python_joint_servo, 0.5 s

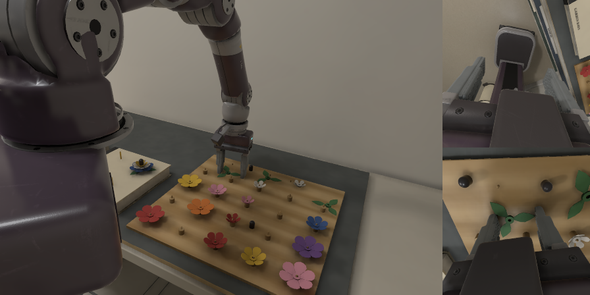R joints 48 68 22 60 0 31 -7, 377 -545 32, 0 0 -100, -67 -74 0, 57. L joints -29 19 11 119 0 31 29, 350 29 276, 0 0 -100, 0 -100 0, 94. Torso joints 840. Base. Camera -285 -218 469, 82 -36 -44, -39 -92 4
right.servo_j([0.844, 1.180, 0.379, 1.039, 0.003, 0.544, -0.115])
right.gripper.move(0.057)
left.servo_j([-0.503, 0.327, 0.190, 2.084, -0.001, 0.540, 0.505])
left.gripper.move(0.094)
torso.move(0.840)
base.move(0.000, 0.000, 0.000)

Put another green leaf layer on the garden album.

right.servo_j([0.843, 1.160, 0.378, 1.050, -0.004, 0.559, -0.107])
right.gripper.move(0.056)
